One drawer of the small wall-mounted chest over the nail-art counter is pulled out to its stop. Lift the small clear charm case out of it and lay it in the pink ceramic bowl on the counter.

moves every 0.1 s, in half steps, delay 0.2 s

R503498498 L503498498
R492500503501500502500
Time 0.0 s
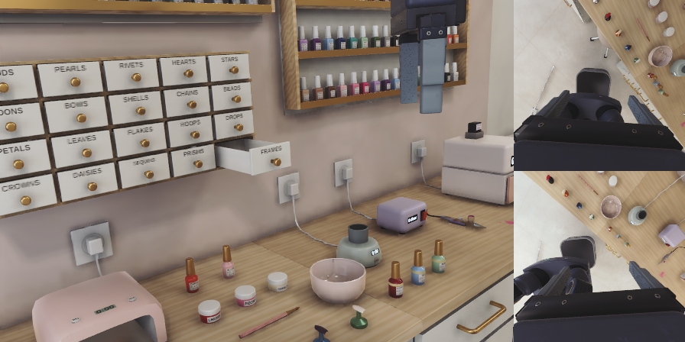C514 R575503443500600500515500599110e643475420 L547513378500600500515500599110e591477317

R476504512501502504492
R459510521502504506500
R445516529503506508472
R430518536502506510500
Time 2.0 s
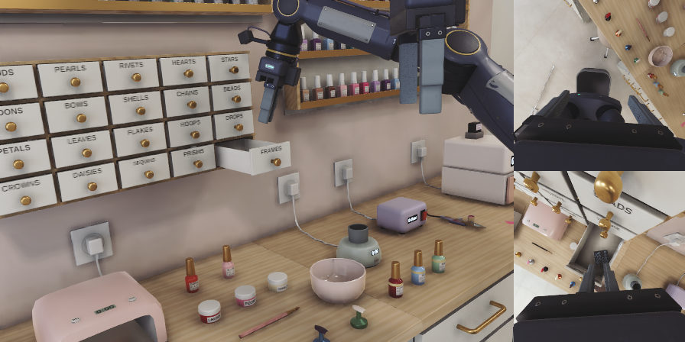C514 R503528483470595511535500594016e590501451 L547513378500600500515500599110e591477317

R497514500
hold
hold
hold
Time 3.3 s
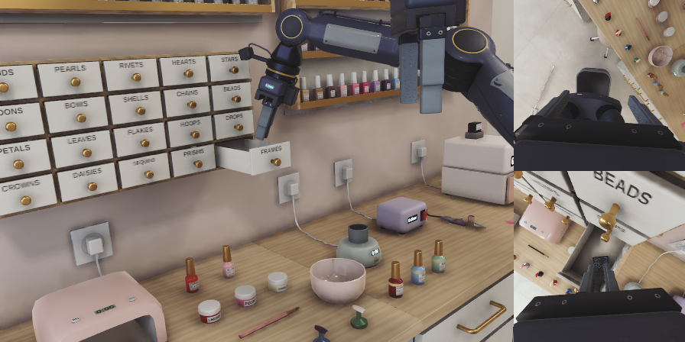C514 R501535484463592512531500595016e596501455 L547513378500600500515500599110e591477317

R490524500
R496516501
R497510500
R496508498
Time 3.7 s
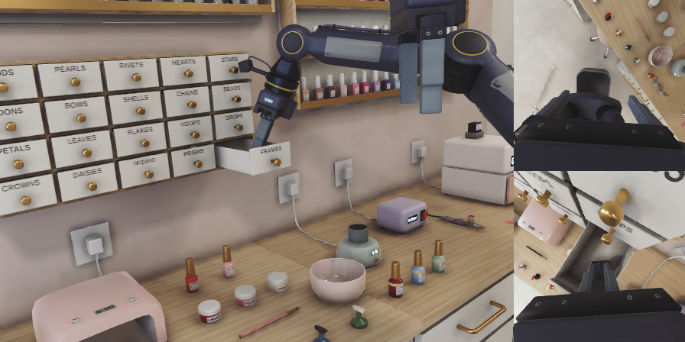C514 R499542485461591512530500596016e596502457 L547513378500600500515500599110e591477317

R493504493
R489504491
R486504488
R485504486
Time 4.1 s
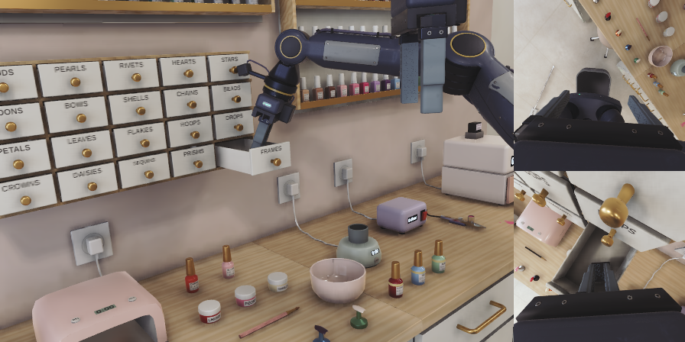C514 R498543485460591512530500595016e596503457 L547513378500600500515500599110e591477317

R488502486
R494498487500500500536
R501492492
R508484494500500497500 L503498498
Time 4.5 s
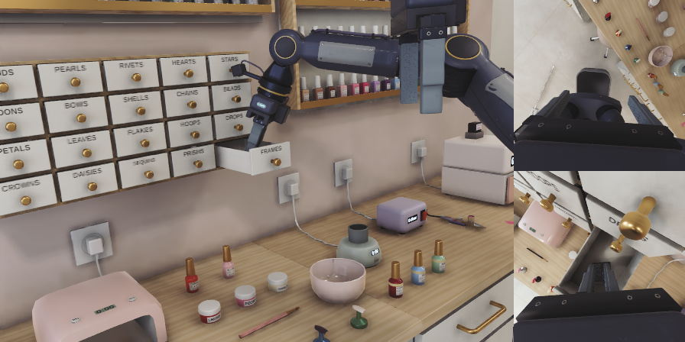C514 R495543483461591512530500595015e593504456 L547513378500600500515500599110e591477317

R517478496498500494500
R521478492498500490500
R521474492498500490500
R518472495499500491500
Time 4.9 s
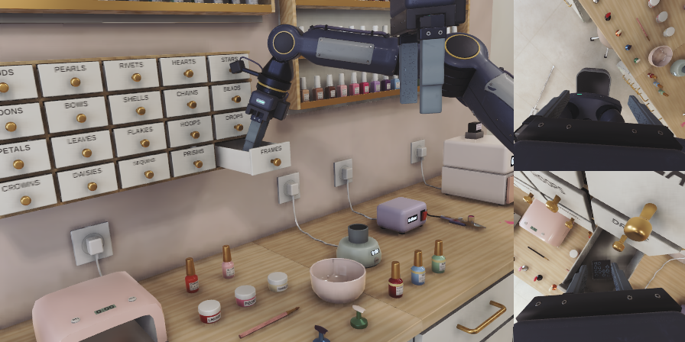C514 R496541482463592512530500595051e592503455 L547513378500600500515500599110e591477317

R512480496
R508490497499500498500
hold
hold
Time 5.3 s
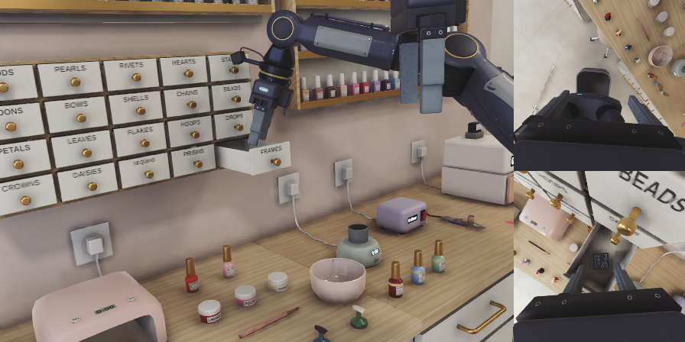C514 R499536481468594511530499595052e590503453 L547513378500600500515500599110e591477317

hold
hold
hold
R504496495
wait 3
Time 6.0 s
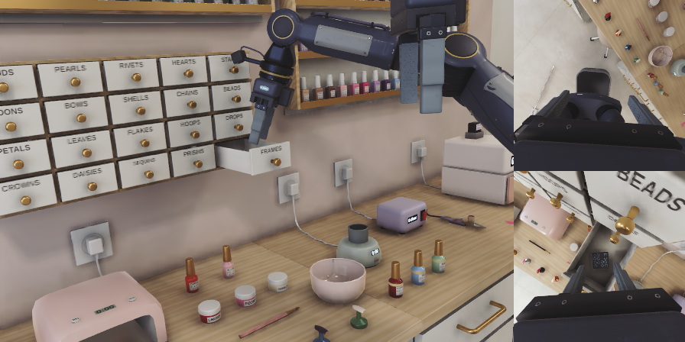C514 R500536481468594510530500596052e590503453 L547513378500600500515500599110e591477317

R497510500502502499497
R494522502504502499500
R492528503
R494526502
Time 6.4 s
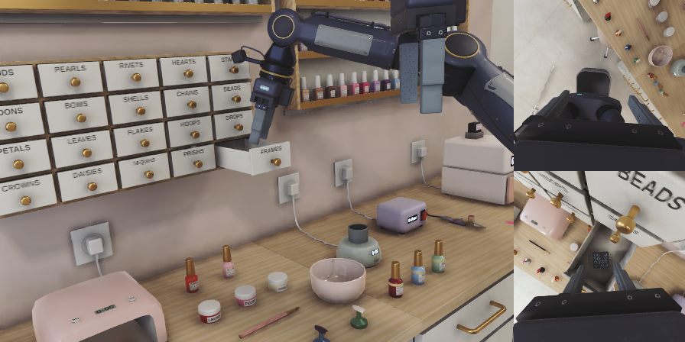C514 R500536481469594510530499595052e590503453 L547513378500600500515500599110e591477317

R493528500
R493526500
R494522502
R496518501
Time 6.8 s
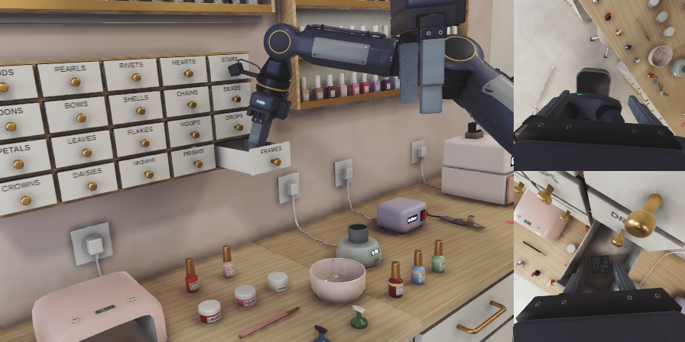C514 R497543482469594512531498595048e590504454 L547513378500600500515500599110e591477317

hold
hold
hold
R502498496500500500486
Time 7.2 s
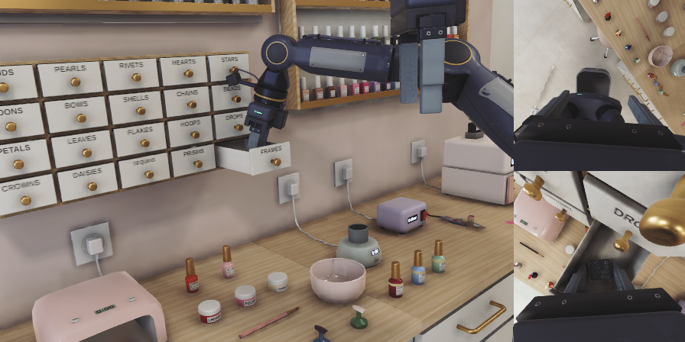C514 R496547483469594512530498595049e589505455 L547513378500600500515500599110e591477317

hold
hold
hold
hold
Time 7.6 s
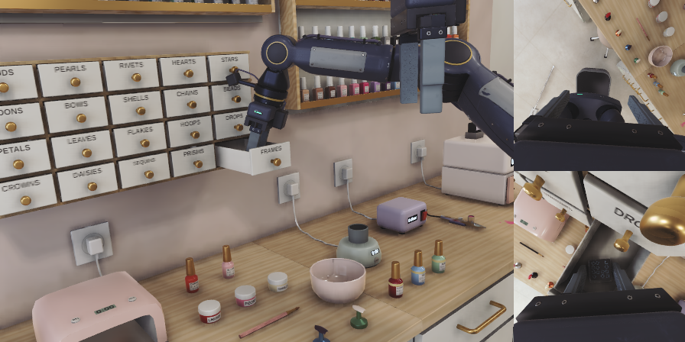C514 R496547482469594512530498595049e589505455 L547513378500600500515500599110e591477317

hold
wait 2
R504482495500500500504
R509466491
R509452489
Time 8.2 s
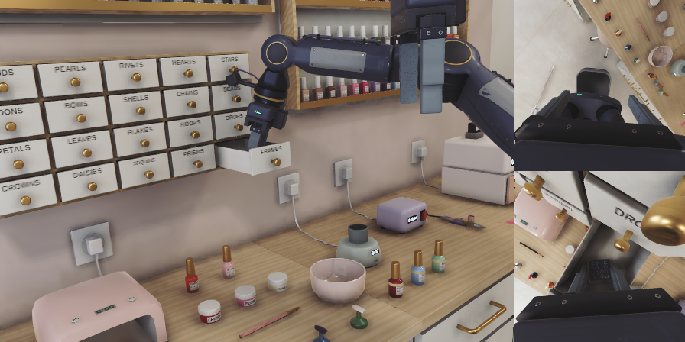C514 R496547482469594512530498595039e589505455 L547513378500600500515500599110e591477317

R509446489
R512438489e492496489
R522440490e501490492
R545452491e534476500
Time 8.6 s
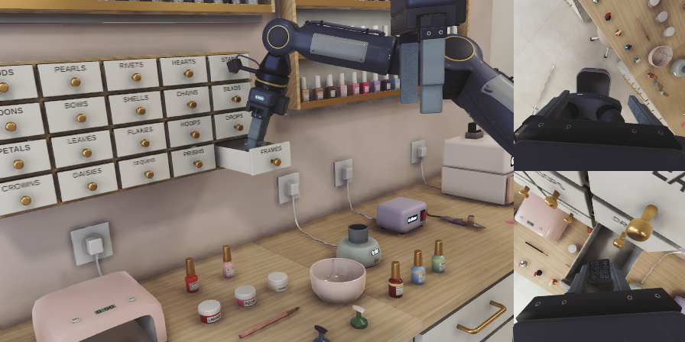C514 R497538481469594512530498595039e588503452 L547513378500600500515500599110e591477317

R568468492
R586484494
R592496492
R592512489
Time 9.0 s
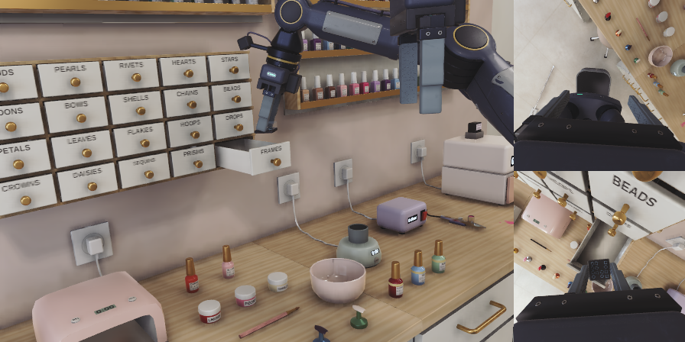C514 R506529479469594512531498595039e596498452 L547513378500600500515500599110e591477317

R585528489
R573552486
R558572482
R541590481
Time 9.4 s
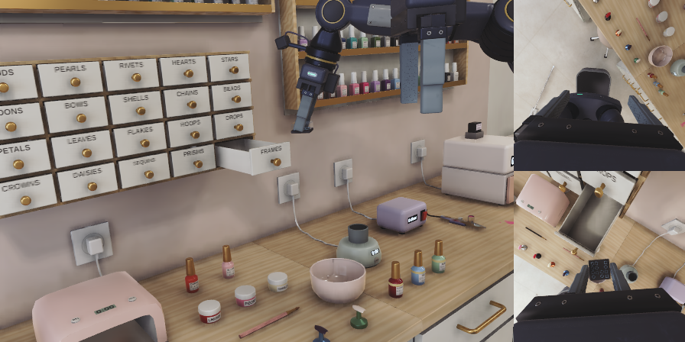C514 R525532478469594512531498595039e618488450 L547513378500600500515500599110e591477317

R525598480
R516600481
R515602480
R515602480e495512518
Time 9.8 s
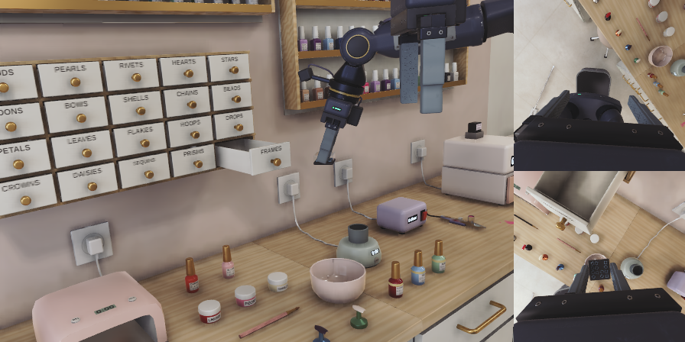C514 R533550475469594512531498595039e626484445 L547513378500600500515500599110e591477317

R515602480e491516526
R512598482e485520528
R511596485e477522530
R508586490
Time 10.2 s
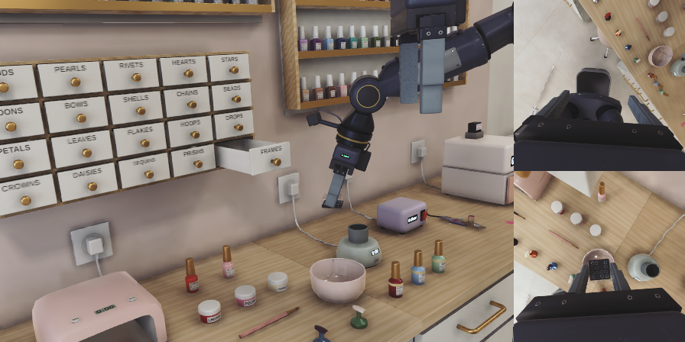C514 R536572471469594512530498595039e625486448 L547513378500600500515500599110e591477317

R504570495
R502556496
R502538499
R502518499
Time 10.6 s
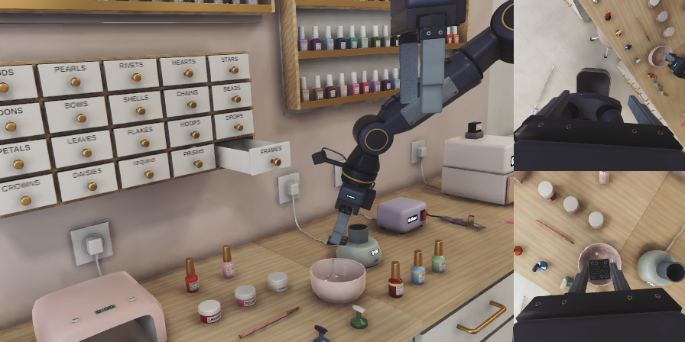C514 R538591469469594512530498595039e620491454 L547513378500600500515500599110e591477317

R503506498
hold
hold
hold
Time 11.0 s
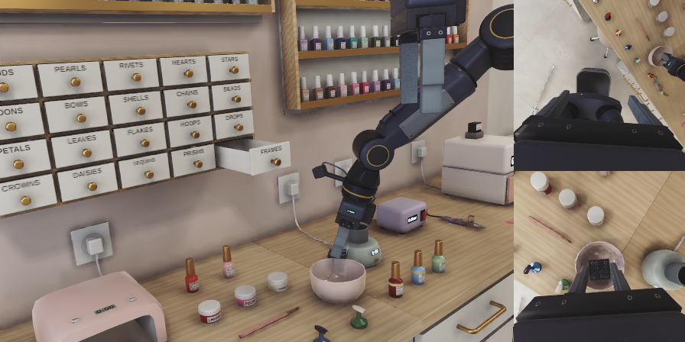C514 R538597469469594512530498595039e617493456 L547513378500600500515500599110e591477317

hold
hold
R500496500
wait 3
R503516498
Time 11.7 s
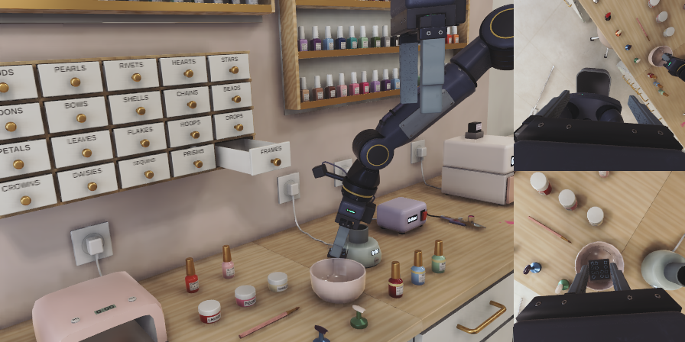C514 R537597469469594512531498595039e617493456 L547513378500600500515500599110e591477317

R505534497
R504548495498500501500
R502552496
R502556496
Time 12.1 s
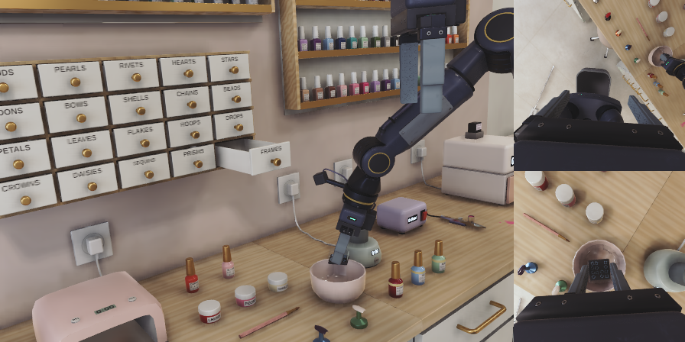C514 R538602469469594512530498595039e616494457 L547513378500600500515500599110e591477317

R500552497
R499540498
R498530501e481520511
R500522500e487516509
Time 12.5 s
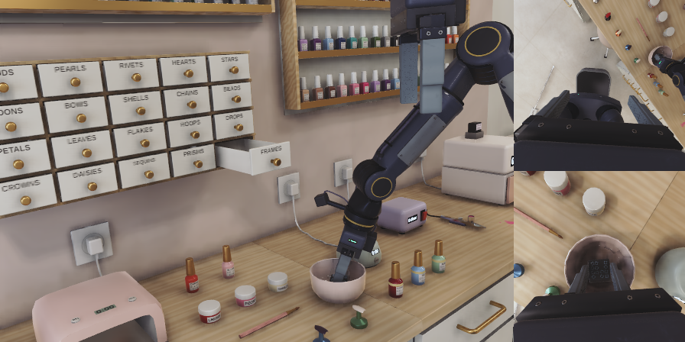C514 R538612469469594511530499595039e610499461 L547513378500600500515500599110e591477317

R502514499e492510506
R500506497e494506502
Re497502500
hold
